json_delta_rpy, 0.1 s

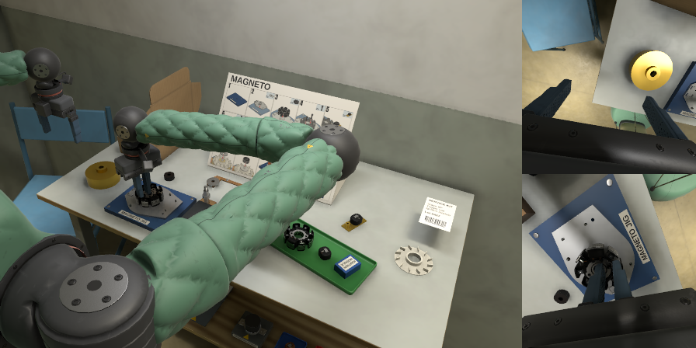R 576 136 66, 0 0 -100, -94 33 0, 13. L 603 436 150, 0 0 -100, 0 -100 0, 110. Base. Camera -133 -546 818, 73 34 -59, 43 -90 2

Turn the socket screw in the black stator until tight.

{"right": {"rotation": {"roll": 0.0, "pitch": 0.0, "yaw": 11.3}}}
